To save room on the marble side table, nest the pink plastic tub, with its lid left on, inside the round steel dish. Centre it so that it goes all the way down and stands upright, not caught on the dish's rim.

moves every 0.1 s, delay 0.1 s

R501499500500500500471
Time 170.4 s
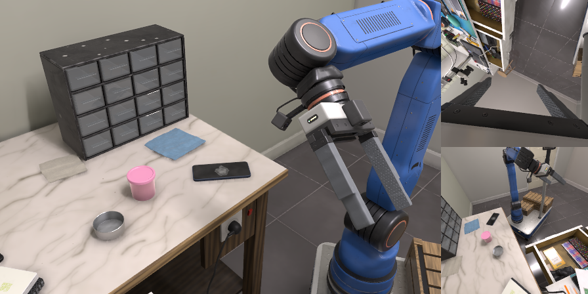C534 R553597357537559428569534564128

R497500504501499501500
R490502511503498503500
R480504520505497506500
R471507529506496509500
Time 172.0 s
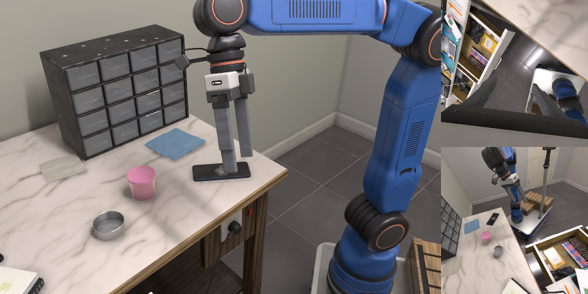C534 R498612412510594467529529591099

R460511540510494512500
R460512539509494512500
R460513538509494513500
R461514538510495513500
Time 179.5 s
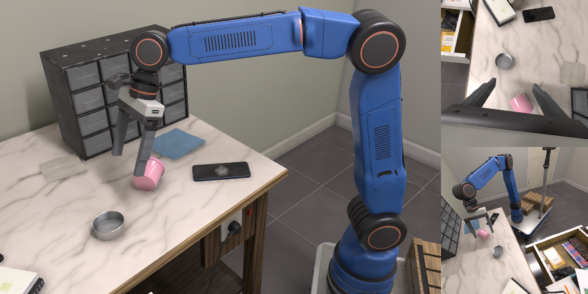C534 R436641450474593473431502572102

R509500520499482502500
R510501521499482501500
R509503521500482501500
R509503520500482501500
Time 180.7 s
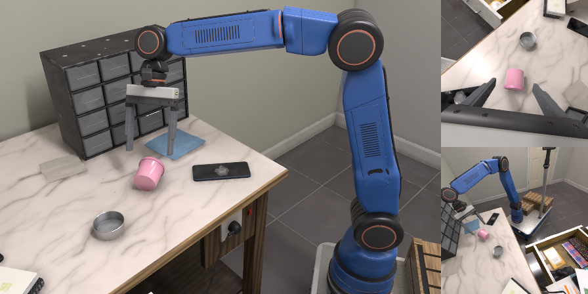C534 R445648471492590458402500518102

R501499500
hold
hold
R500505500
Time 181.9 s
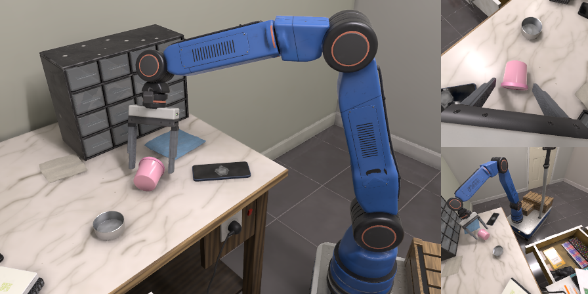C534 R444665472492591459402500519102

hold
R501498499
R501498499500500500467
hold
hold
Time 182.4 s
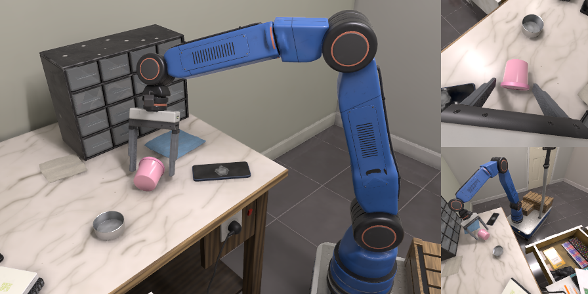C534 R444666472492591459402500519102

hold
hold
hold
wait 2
R500490499501499501500
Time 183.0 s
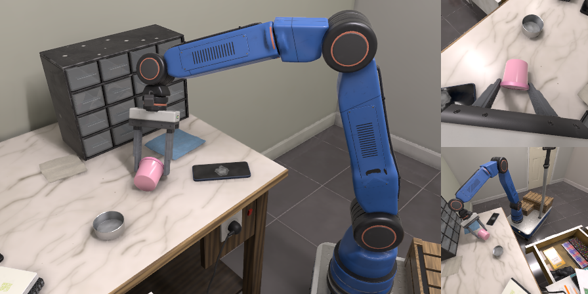C534 R444665472492591459402500519074

R500482499503497502500
R499478498507494504500
R498479496511491506500
R498480494513489507500
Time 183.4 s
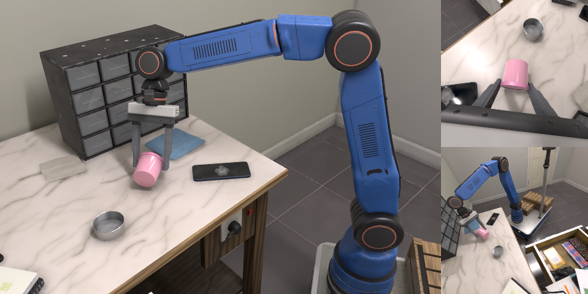C534 R443659471491593465401495512074

R497481492514489507500
R496482491513489508500
R496483488513489508500
R495486487513489508500
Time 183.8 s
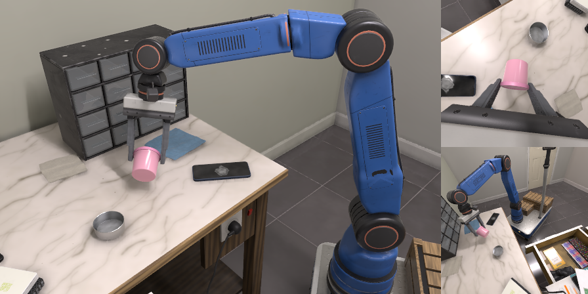C534 R442652468485597482402483493074

R494488485513489507500
R494489484513489508500
R494490483513489508500
R494491483513489508500
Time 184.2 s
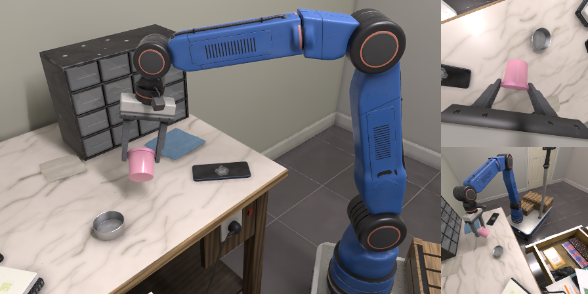C534 R439647462475597498407476472074

R493493483513489507500
R493493483513489507500
R493494482513489508500
R493494482513489508500
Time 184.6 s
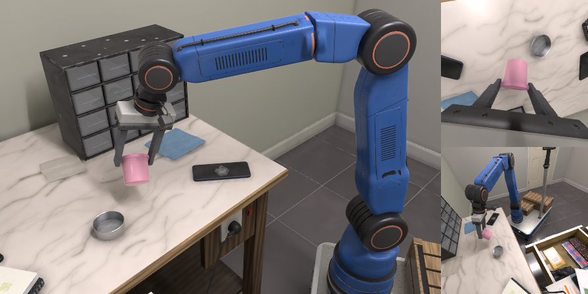C534 R436645455466593510415474455074

R493495481513489508500
R492496481513489508500
R492496481513489508500
R493497481512489507500
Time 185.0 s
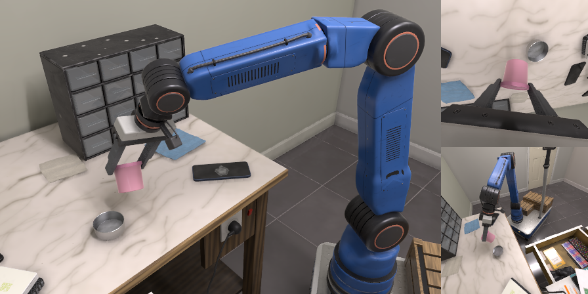C534 R432644446451584523429476434074

R493497481512489507500
R493497481513489508500
R493497480513489508500
R493497480513489508500
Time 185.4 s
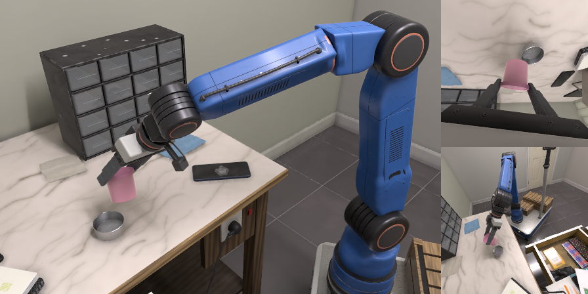C534 R429643437438573529443483419074

R492498480513488507500
R493498480513488507500
R493498480512489507500
R495498483509493506500
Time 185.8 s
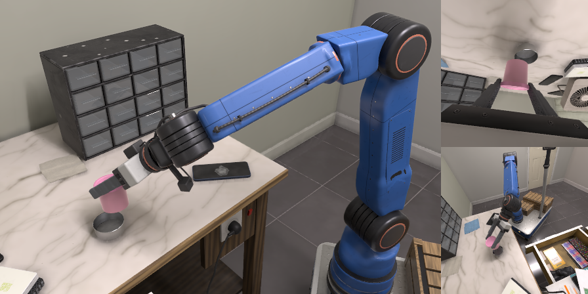C534 R425643429426560530459495409074

R497499487505496504500
R498499493502498502500
R499498496
hold
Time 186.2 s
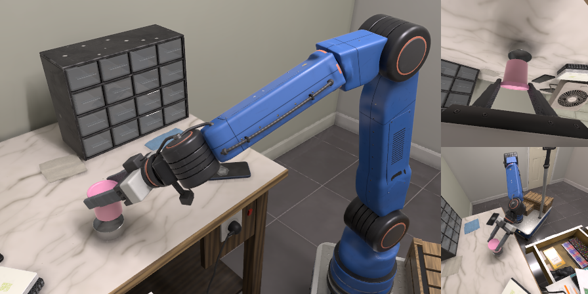C534 R423643424421554530465500406074

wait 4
R501498501
hold
hold
hold
R500503500501500501500
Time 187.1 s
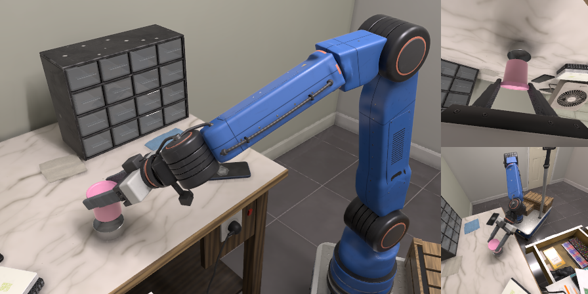C534 R423643424421554530465500407074

R499509499502500502500
R500512499501500502500
R501511499
R501510500
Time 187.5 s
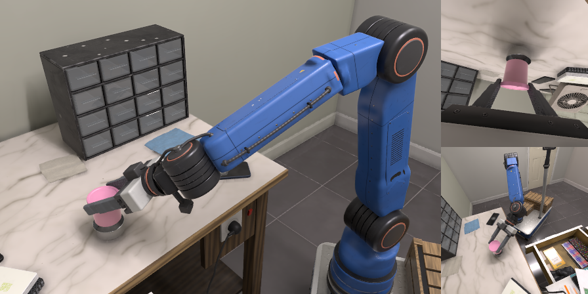C534 R423648423420552530464500407074

R501509500
R501509500
R501509500
R501508500
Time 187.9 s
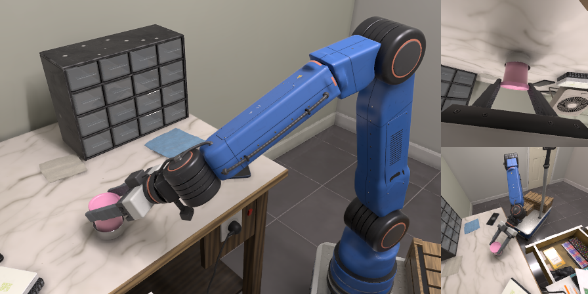C534 R423653423420552530465500406074

R501506500
R501503500
R501501501
hold
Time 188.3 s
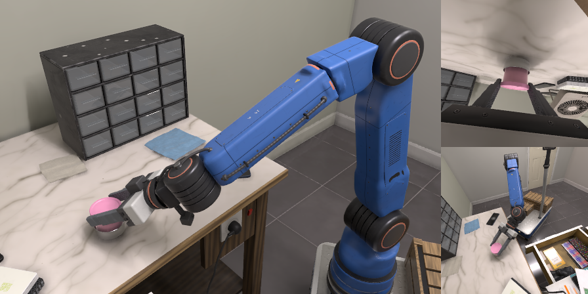C534 R423656423420552530465500406074

hold
R501499500501500500500
hold
hold
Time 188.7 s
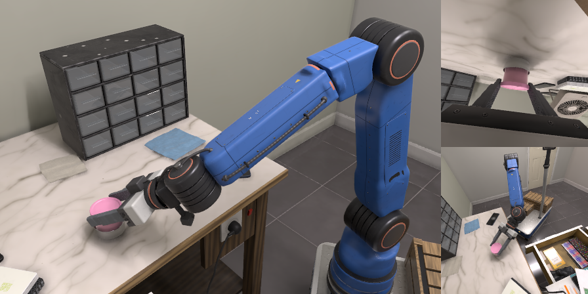C534 R423656423420552530465500406074

R500499500500500500526
hold
hold
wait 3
R502496500
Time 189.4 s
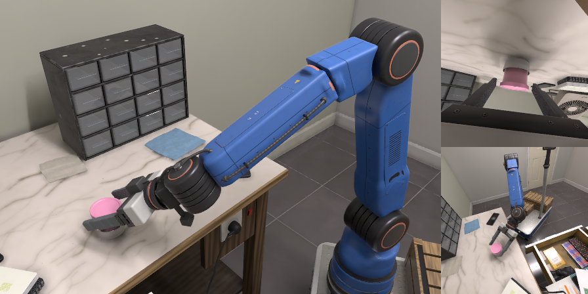C534 R423656423420552530465500406100

R503489500
R504481499
R512472496
R521467493
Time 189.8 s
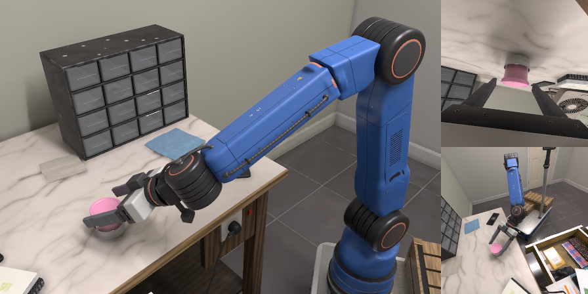C534 R424652423420552531465501406100

R528470490
R531478488
R526487490
R518492494
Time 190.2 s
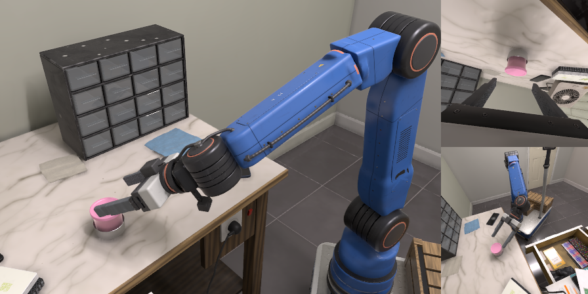C534 R434641419420552530465500406100

R509496497
hold
hold
hold
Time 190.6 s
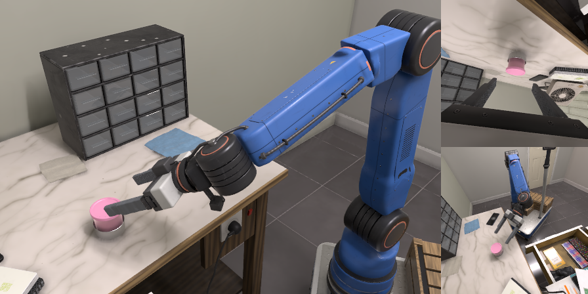C534 R439639417420552530465500406100

hold
hold
hold
hold
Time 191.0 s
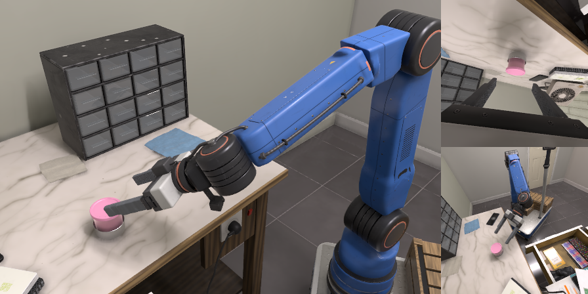C534 R439639417420552530465500406100

hold
hold
hold
hold
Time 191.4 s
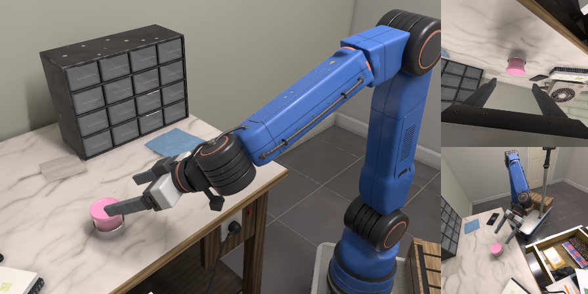C534 R439639417420552530465500406100

done
